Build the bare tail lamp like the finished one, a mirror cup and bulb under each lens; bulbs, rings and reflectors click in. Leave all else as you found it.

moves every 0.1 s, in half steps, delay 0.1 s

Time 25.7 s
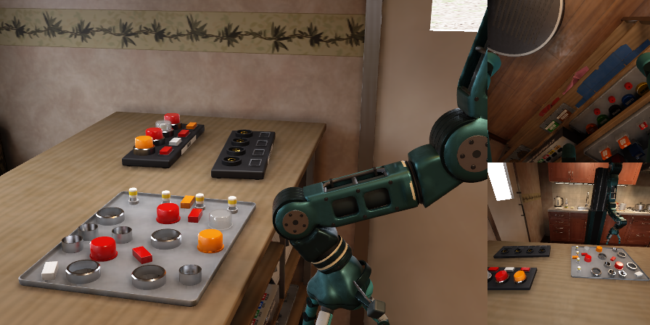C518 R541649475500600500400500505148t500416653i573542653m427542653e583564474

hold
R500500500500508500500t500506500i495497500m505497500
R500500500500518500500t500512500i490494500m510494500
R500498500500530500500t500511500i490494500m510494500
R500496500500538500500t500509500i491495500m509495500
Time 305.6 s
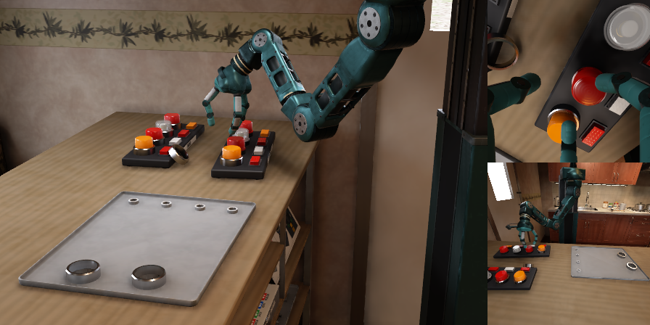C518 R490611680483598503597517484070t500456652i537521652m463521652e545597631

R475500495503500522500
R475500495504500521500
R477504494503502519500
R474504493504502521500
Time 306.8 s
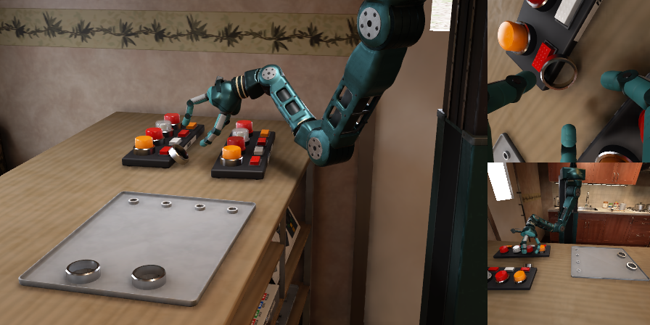C518 R473616676441580511579560486077t500453652i540523652m459523652e553607618

R479524494502500518500
R483520497503502515500
R489518498502502511500
R493512497500500507500
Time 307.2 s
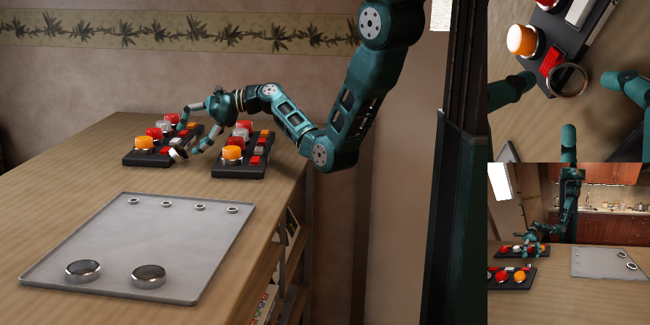C518 R469621676432572513571569487077t500453652i540523652m459523652e555610613

R496506498499500503500
hold
hold
R489508502
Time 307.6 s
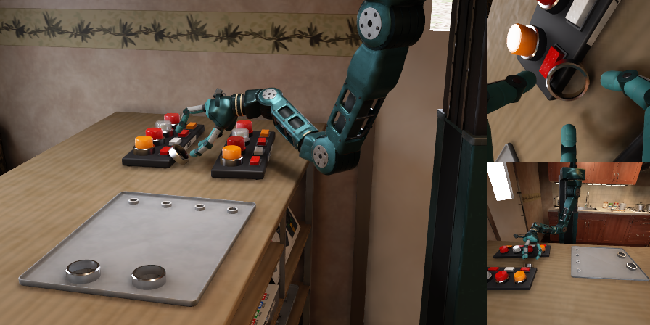C518 R468622675430571513569571487077t500453652i540523652m459523652e556611612

R478518503
R473524503
R474526505
R479520504
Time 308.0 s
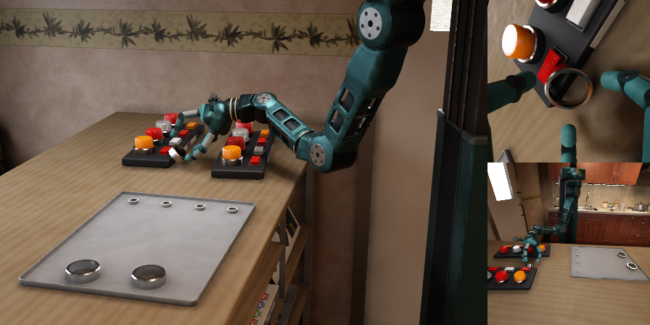C518 R464626676430571513569571487077t500453652i540523652m459523652e554610613

R484514501
R493508500
R496504501
hold
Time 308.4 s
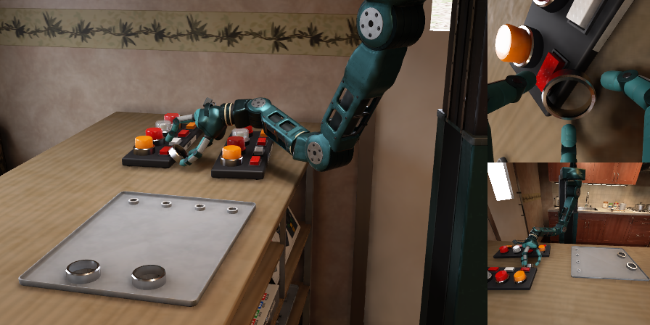C518 R461629676430571513569571487077t500453652i540523652m459523652e552609614

hold
R500500500
hold
Rt500503500i498499500m502499500
Rt500505500i496498500m504498500
hold
Rt500505500i496498500m504498500
Rt500505500i496498500m504498500
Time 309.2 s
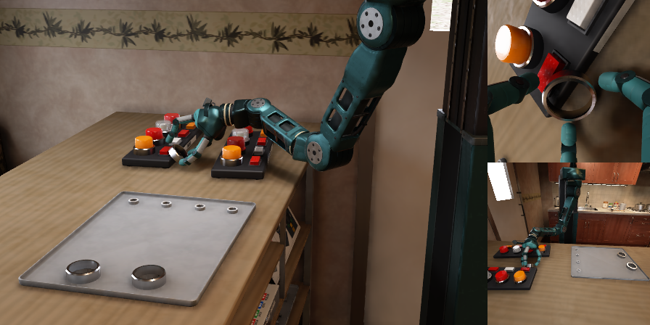C518 R460629676430571513569571487070t500457652i538522652m462522652e552609614

Rt500505500i496498500m504498500
Rt500505500i496498500m504498500
Rt500505500i496498500m504498500
Rt500504500i496498500m504498500
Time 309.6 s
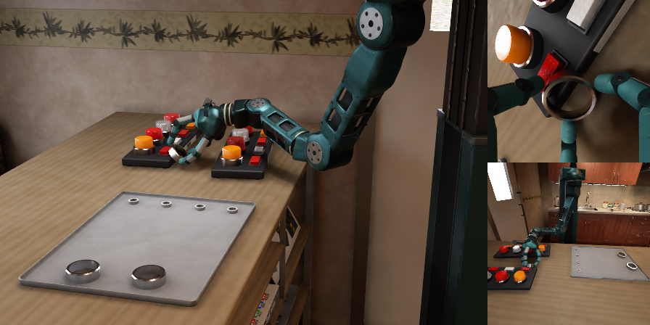C518 R460629676430571513569571487060t500463652i534519652m466520652e552609614

Rt500499500i496498500m500500501
Rt500508498i490494497m510494497
Rt500525490i470483485m531482485
Rt500540479i455474468m546473467
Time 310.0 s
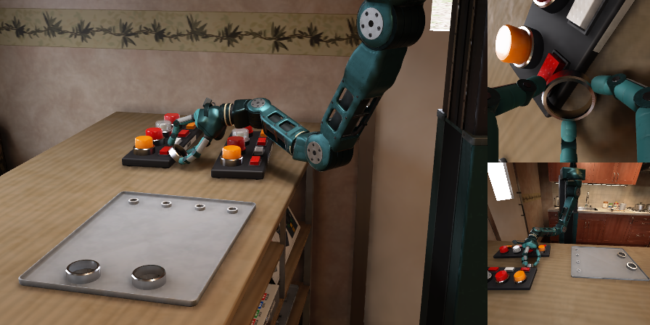C518 R460629676430571513569571487055t500465652i531518652m468519653e552609614

Rt500542475i452472462m549471461
Rt500541477i453473464
hold
hold
R504492499
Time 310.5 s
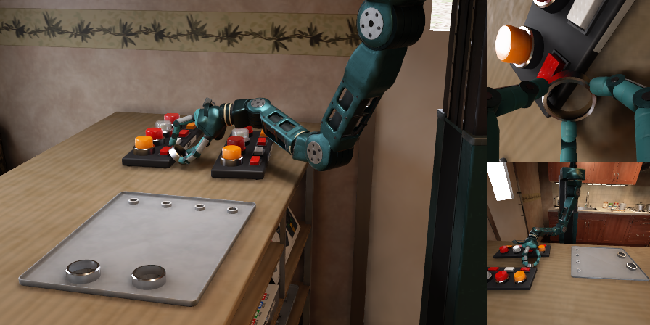C518 R460629676430571513569571487051t500468651i529517651m469518652e552609614

R509482499
R512470499500500493500
R516460499497498485500
R522452500495498474500
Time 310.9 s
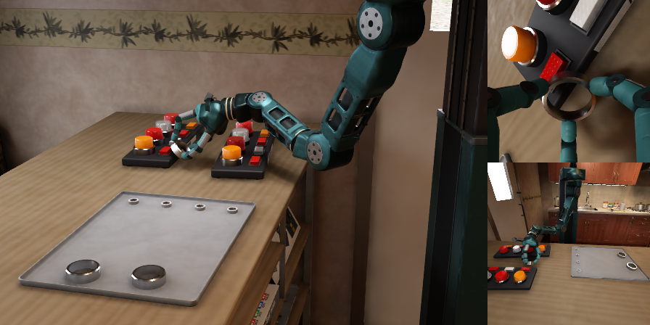C518 R462624676433573513572568487051t500468651i529517651m469518652e552609614

R528450503494498466500
R535452506493496461500
R542458508493496461500
R550466510492498459500
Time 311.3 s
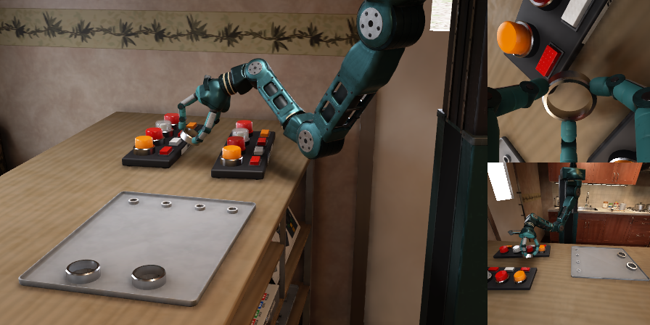C518 R470615677452588508586548486051t500468651i529517651m469518652e548604621

R555476511492498459500
R561488512492496459500
R564500510493496461500
R566508509494496466500
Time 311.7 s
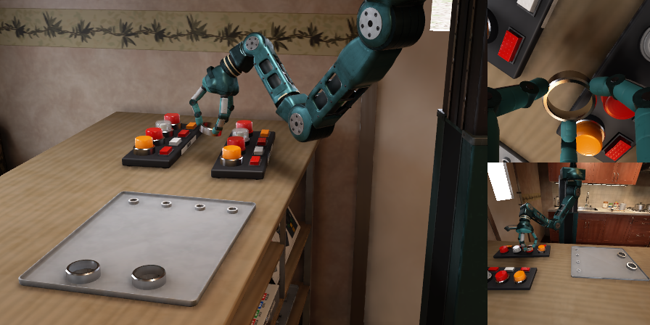C518 R483611679479598502597521486051t500468651i529517651m469518652e543596630

R563514508495498470500
R549514506496498476500
R534514504499498484500
R518508502
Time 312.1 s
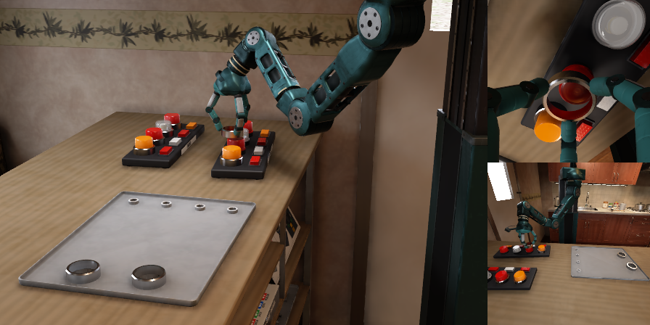C518 R495614681499600499599501487051t500468651i529517651m469518652e543593633

Ri453474464
R500500500499500498500i453474464
Ri453474464
R499500498500500500500i453475464
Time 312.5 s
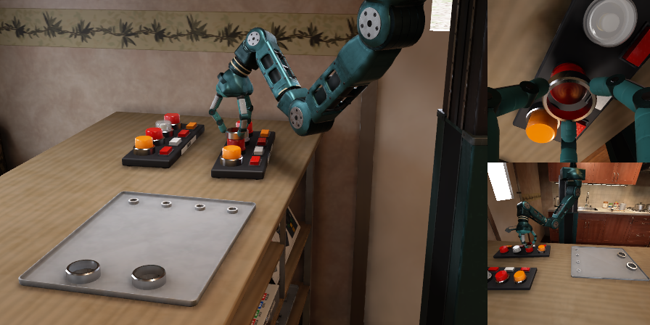C518 R497614681501600499599499487051t500468651i529517651m469518652e543593633

Ri453475464
Ri453475464
R500500500i453475464
R501508502501500502500t500539478i453475464
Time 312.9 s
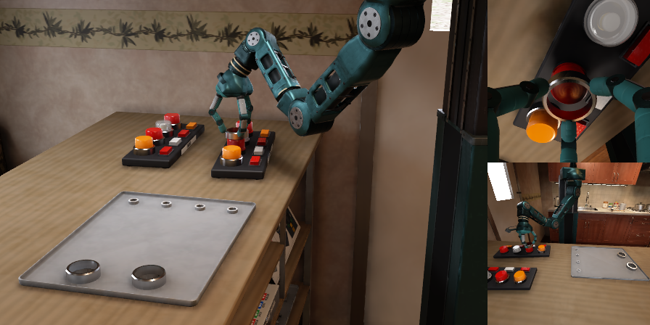C518 R497614681501600499599499487051t500468651i529517651m469518652e543593633

R501518502i453475464
R500520500i453475464
R498516501i453475464
R500510500i453475464
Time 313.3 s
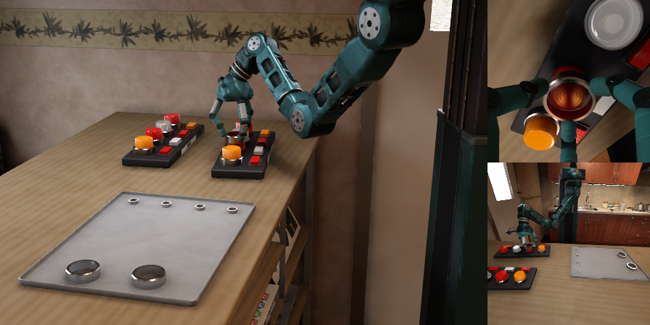C518 R497618681500600499599500487051t500468651i529517651m469518652e544595632

Ri453475464
Ri453475464
Ri452475464m549471461
R499500498i452475464
R499504498i452475464
R499508498i452475464
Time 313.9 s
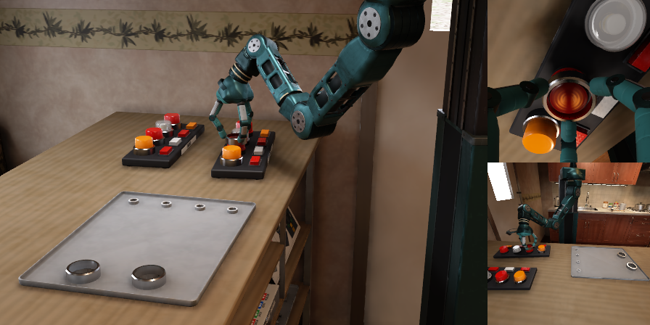C518 R497619681500600499599500487051t500468651i529517651m469518652e544595632

R499512498i452475464
R500516500i452475464
R500518500i452475464
R500518500i452476464
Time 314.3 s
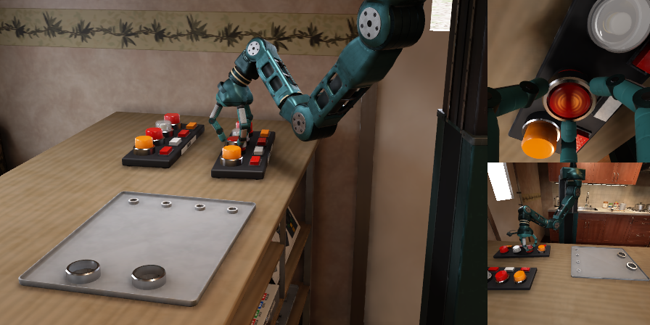C518 R496621681500600499599500487051t500468651i529517651m469518652e545596631

R500516500i452476464m549471461
R500514500i452476464m549471461
R500514500i452476464m549471461
R500512500i452476464m549471461
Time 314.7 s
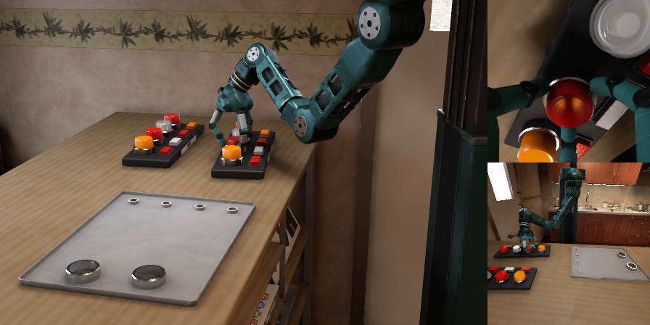C518 R496625681500600499599500487051t500468651i529517651m469518652e545597630

Ri452476464m549471461
R500502500i452476465m549471461
Ri452476465m549471461
Ri452476465m549471461
R500504500i452476464
R500514500i452476464m549471460
R500526500i452476464m549471460
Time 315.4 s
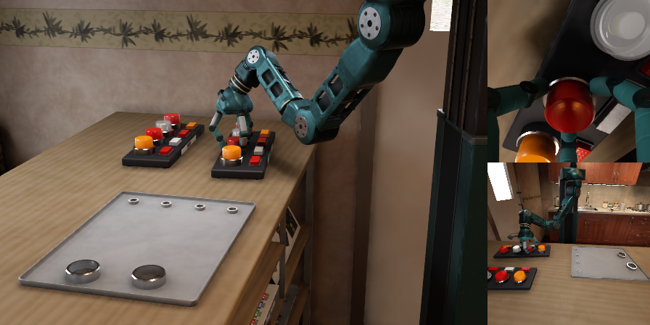C518 R496626681500600499599500487051t500468651i529517651m469518652e546598629

R500534500i452476465m549471462
R500540500t500540477i453473464m549472464
R500540500497500499500
R499538498
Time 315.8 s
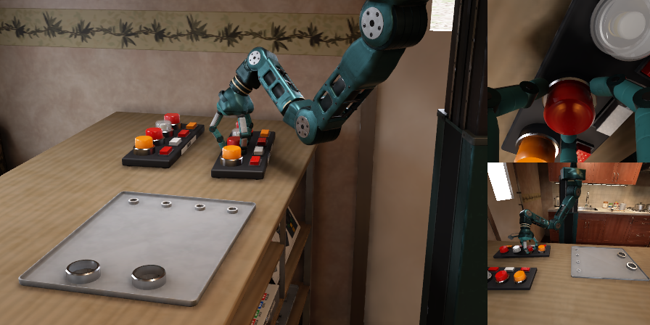C518 R496626681499600501599501487051t500468651i529517651m469518651e546598629

R499524498
R499510498
R499502498
R499496498
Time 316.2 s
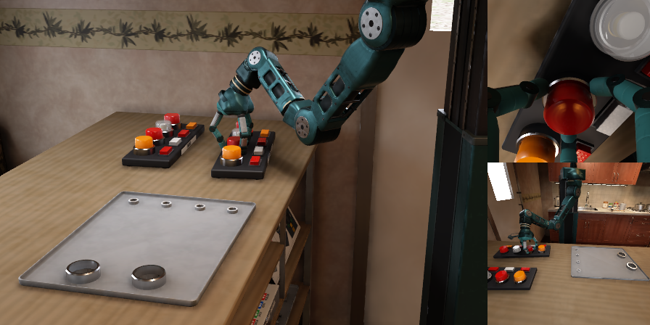C518 R496626681499600500599501487051t500468651i529517651m469518651e546598629

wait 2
Rt500531485i462478476m540477476
Rt500511496i485492495m515491495
R499500498t500499500i500500501m500500501
Rt500499500i501500500m499500500
R499498498t500499500i501500500m499501500
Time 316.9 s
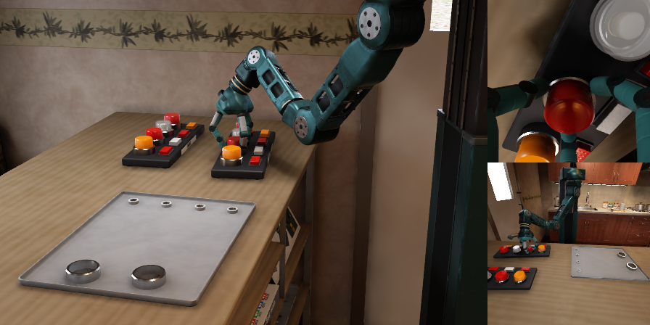C518 R496626681500600499599500487054t500466651i530517652m468519652e546598629

R500496500t500499500i501500500m499501500
R500488500t500495500i504502500m496502500
R500476500t500486501i511506500m491505500
R500458500t500482501i516509500m486508500
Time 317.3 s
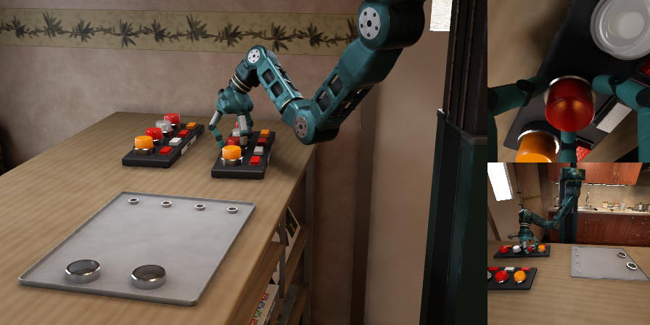C518 R496625681500600499599500487059t500464651i533519652m466520652e546598630

R499444496t500485501
R487442477500496500500m493504500
R471450457500490500500
R456468431499484498500
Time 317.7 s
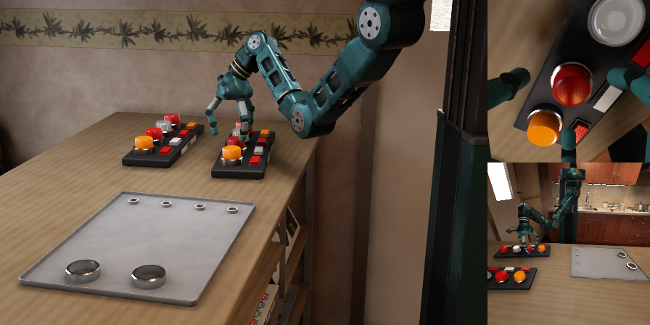C518 R495614679499600499599501488092t500446652i547527652m453527652e543595632

R450482413499480498500
R447494403500480500500
R449500402500480500500
R454502401500478500500
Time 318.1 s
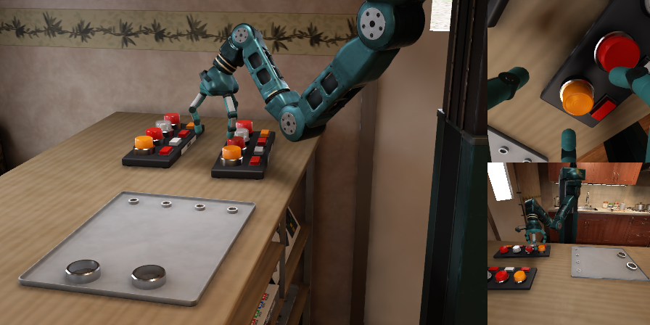C518 R485610662500600500600500502094t500445652i548528652m452528652e537595626

R455500400500478500500
R457502399498478501500
R459504398498476501500
R460504397500476500500
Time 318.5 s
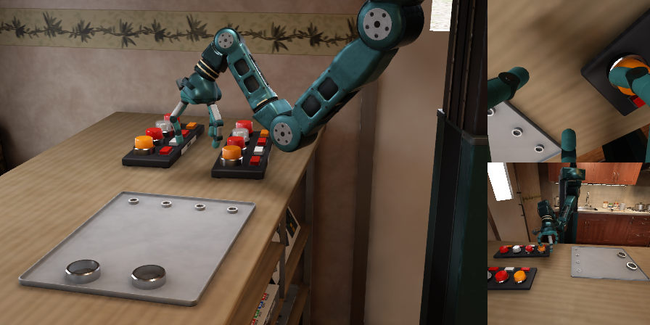C518 R476610641500600500598500517094t500445652i548528652m452528652e531598615

R465504396499476498500
R468504394499478498500
R471506395498478501500
R472506393498476501500
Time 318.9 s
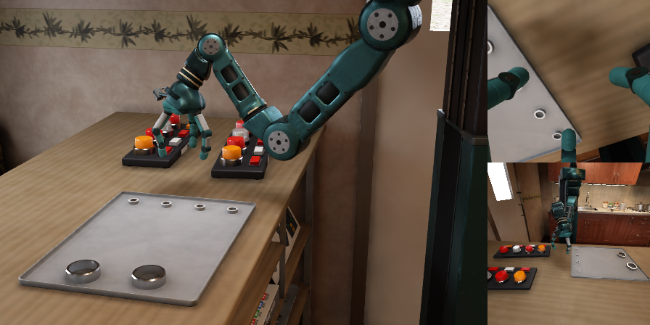C518 R468611619501600500594499534094t500445652i548528652m452528652e527599605

R474504392498476501500
R477504393500476500500
R480506393500476500500
R481504392498476501500
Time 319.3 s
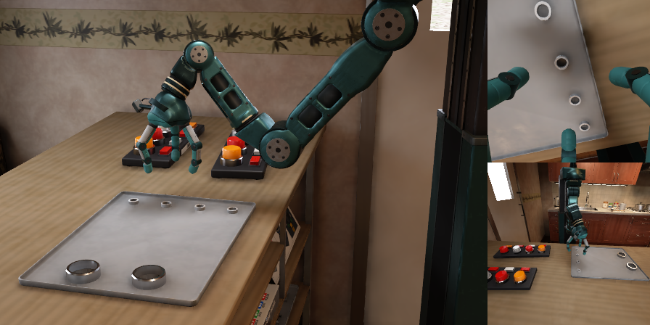C518 R463612596500600500586500550094t500445652i548528652m452528652e524600594

R486504392498478501500
R487504391498478501500
R490504391500478500500
R493504392500478500500
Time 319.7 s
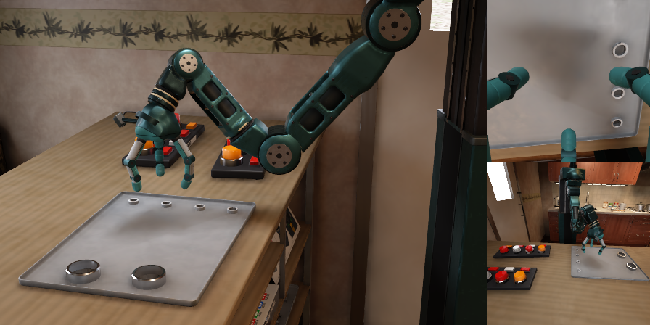C518 R459613573500600500577500564094t500445652i548528652m452528652e522600583

R496504390498478501500
R499504390498478501500
R502504391498480501500
R505504391500480500500
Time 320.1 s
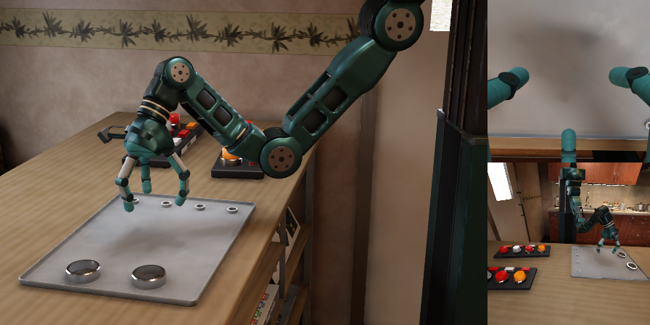C518 R458614549500600500565500576094t500445652i548528652m452528652e520598572

R507506392500480500500
R510506392498480501500
R511510394498482501500
R513518407498484501500
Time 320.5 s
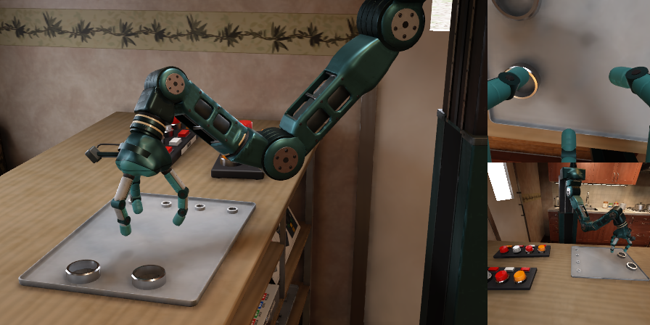C518 R460615526500600500553500585094t500445652i548528652m452528652e520594560

R512526427498488501500
R509528456
R504524478500496500500
R501514494
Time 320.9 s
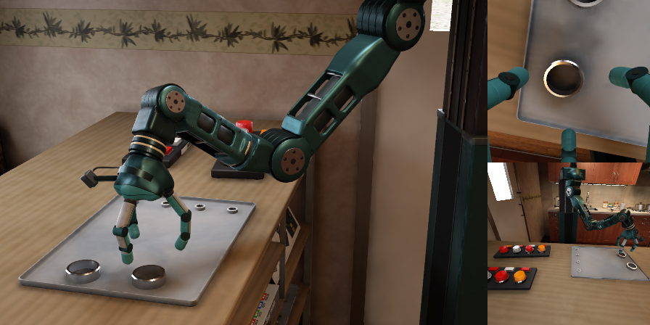C518 R462620510500600500546500589094t500445652i548528652m452528652e522593553

hold
R500500500
hold
R500502500t500503500i497498500m503498500
R500514500t500505500i495497500m505497500
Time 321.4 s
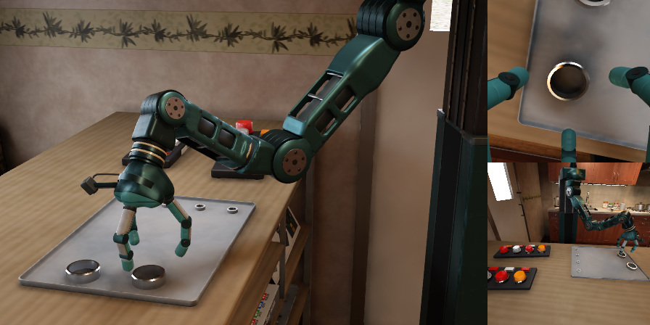C518 R462622509500600500545500589094t500445652i548528652m452528652e522593553

R500528500t500505500
R500536500t500505500i495497500m504497500
R499534498t500505500i495497500m504497500
R500528500t500505500m504498500
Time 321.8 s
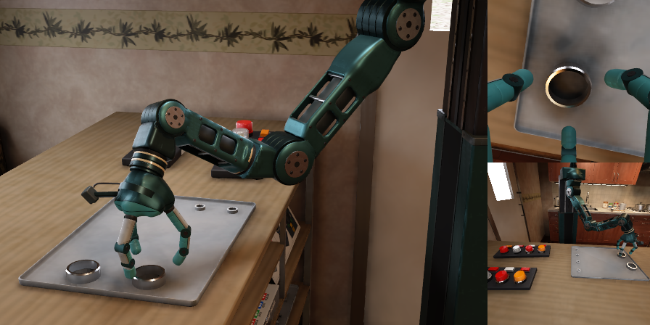C518 R462627509500600500545500589083t500450653i543525652m457525652e523595554

R502522499t500505500i496498500m504498500
R500514500t500505500i496498500m504498500
Rt500505500i496498500m504498500
Rt500505500i496498500m504498500
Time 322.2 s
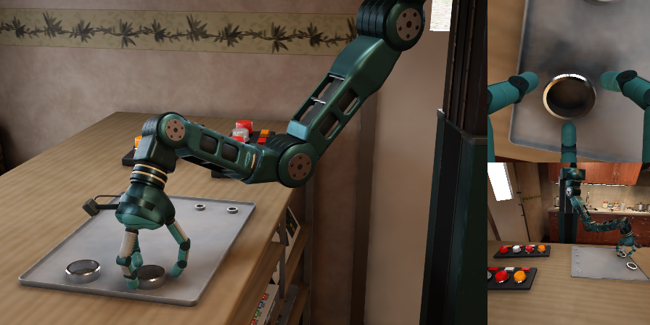C518 R462632509500600500545500589072t500456653i539522652m461522652e525596554

R500500500t500505500i496498500m504498500
Rt500505500i496498500m504498500
Rt500505500i496498500m504498500
Rt500505500i496498500m504498500
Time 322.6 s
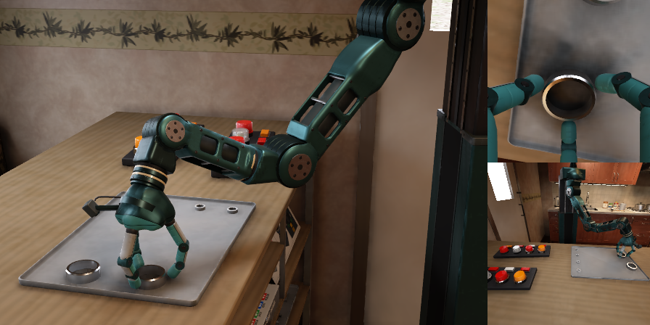C518 R462632509500600500545500589062t500462653i534520652m465520652e525596554

Rt500505500i496498500m504498500
R500498500t500510497i488493497m512493496
R500488500t500526489i468482485m532481484
R499476503t500540478i454473467m547473466
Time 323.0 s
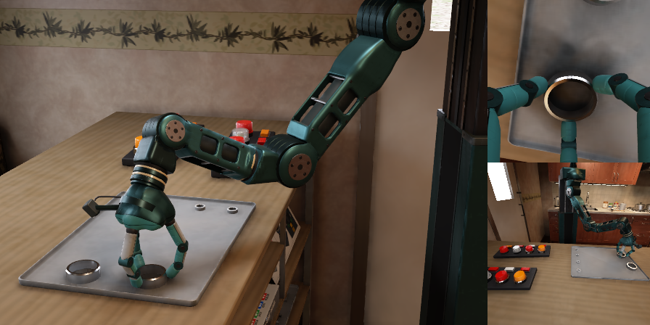C518 R462631509500600500545500589055t500466653i532518652m468518652e525596554

R497466517500502500500t500541475i451472462m549472462
R492460534500506500500t500540476i452473463
R488464561500510500500
R485472582500514500500t500539477
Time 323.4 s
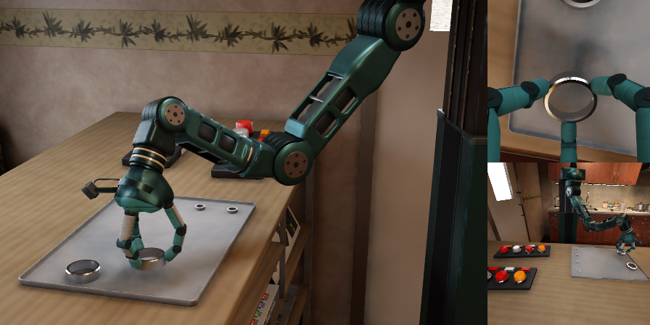C518 R461624514500600500547500588052t500469651i530517651m468518652e523595555

R485480601499516498500
R485486608499518498500
R486490613502520499500
R488490611502520499500
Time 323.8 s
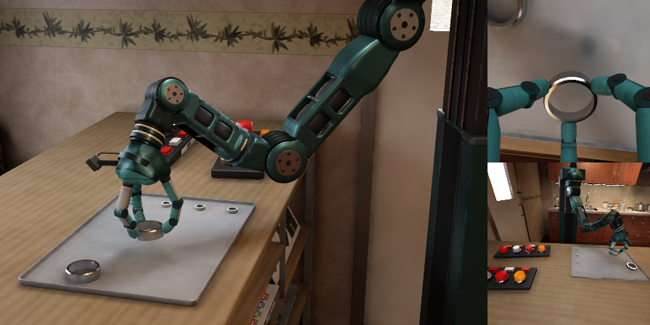C518 R458620535500600499558501582052t500469651i530517651m469518652e522597565

R492488611500520500500
R495488611500520500500
R499490614502520499500
R500490613502520499500
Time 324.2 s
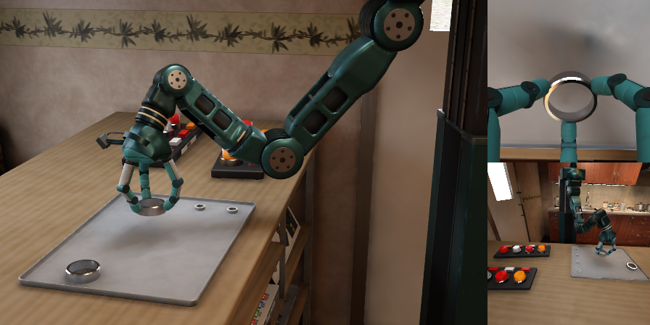C518 R456618559500600499569501572052t500469651i530517651m469518652e522599576

R503490613502522499500
R505488612503522501500
R508488610501522502500i452474463m550472462
R511488610500522500500i452474463m550472462
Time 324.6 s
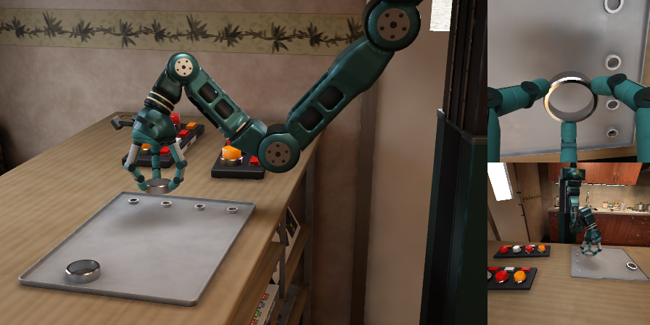C518 R457615583500600500580500560052t500469651i530517651m469518652e522600587

R514490611502522499500i452474463m550472462
R515488613502522499500i452474463m550472462
R518488610500522500500i452474463m550472462
R521490608500522500500i452474463m550472462
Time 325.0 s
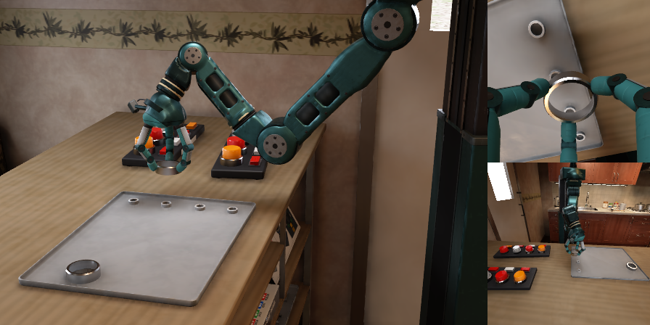C518 R460613607500600500589500546052t500469651i530517651m469518652e523599598

R524490609502522499500i452474463m550472462
R527488609502522499500t500539478i452474463m550472462
R529488608502522499500i452475463m550472462
R532490606500522500500i452475463m550472462
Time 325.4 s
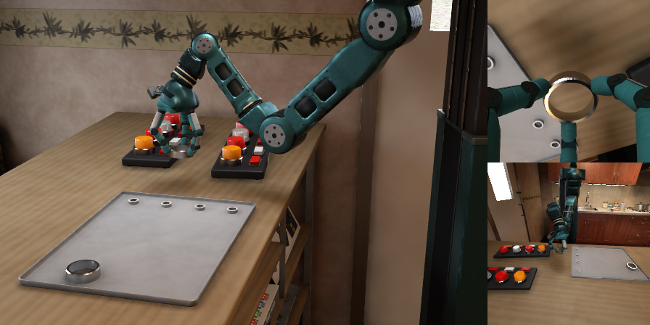C518 R465611630500600500595500531052t500469651i530517651m469518652e525596609

R535488607501522502500i452475463m550472462
R536490605503520501500i452475463m550472462
R538490604502520499500i452475463m550473462
R543492604500520500500i452475463m550473462
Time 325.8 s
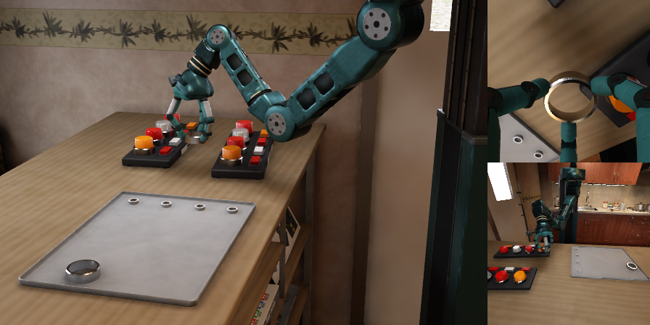C518 R473609653500600500599500516052t500469651i530517651m469518652e529593621

R547496603500520500500i452475463m550473462
R549500602502518499500i451475463m550473462
R549500599502518499500i451475463m550473462
R551500598503518501500i451475463m550473462
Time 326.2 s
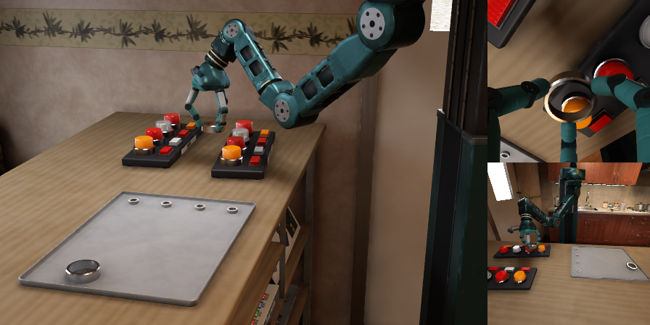C518 R483608675500600499600500502052t500469651i530517651m469518652e534589632

R555500598501518502500i451475463m550473462
R558504594500516500500i451475463m550473462
R551514581502514499500i451476463m550473462
R540524564502512499500i451476463m550473462
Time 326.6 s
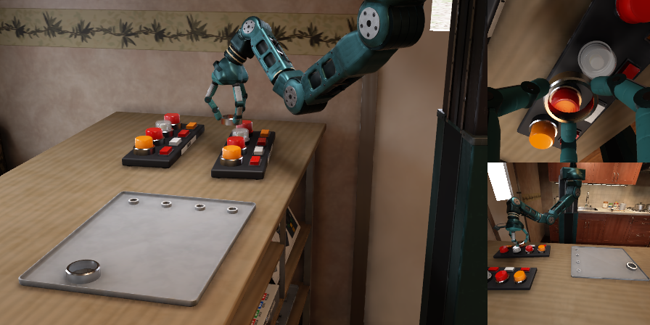C518 R494609695500600499599500489052t500469651i530517651m469518652e540583642

R525526538i451476463m550473462
R512524518503504501500i451476463m550473462
R503516505i451476463m550473462
Ri451476463m550473462
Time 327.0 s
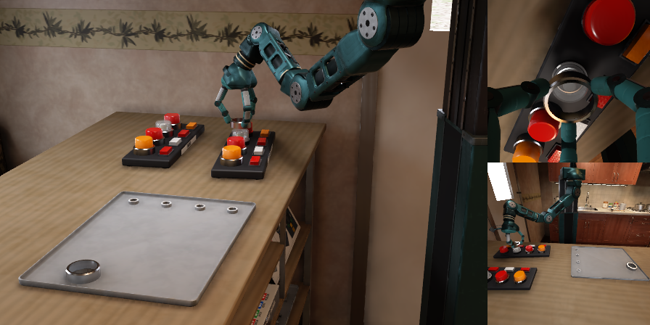C518 R499614702500600500599500484052t500469651i530517651m469518652e544581645

Ri451476463m550473462
Rt500538478i451476463m550473462
Ri451476463m550473462
R499508498502498499500i451476463m550473462
R497518499i451476463m550473462
R497522499502500499500i451476463m550473462
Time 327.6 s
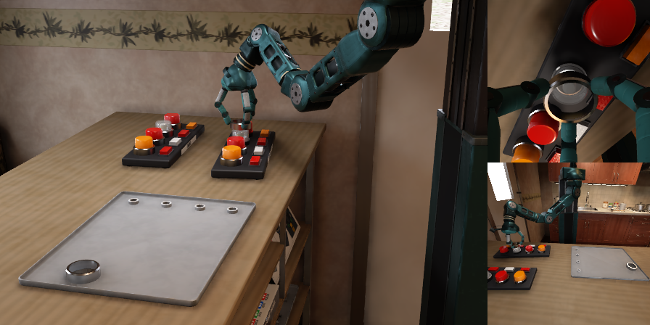C518 R499615702500600501599500485052t500469651i530517651m469518652e544582645

R500520500i451476463m550473462
Ri451476463m550473462
R500504500t500538479i451476463m550473462
Ri451476463m550473461
